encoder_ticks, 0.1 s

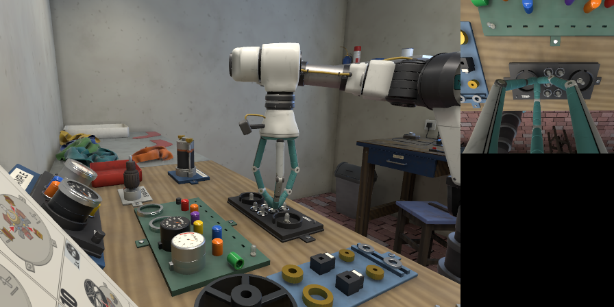R joints 106 45 -99 108 -84 86 -8, 479 -128 900, 0 0 -100, -34 -94 0, 0, tips 0 -5 199, 4 3 200, -5 2 200. Torso joints 279. Camera 746 386 1126, -30 -93 -20, -95 30 1
3252,2561,920,3276,1091,3031,1957,0,0,-5,199,4,3,200,-5,2,200,279

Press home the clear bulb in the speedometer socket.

3248,2531,917,3299,1088,3019,2009,0,0,0,197,-4,-2,196,3,-2,197,279
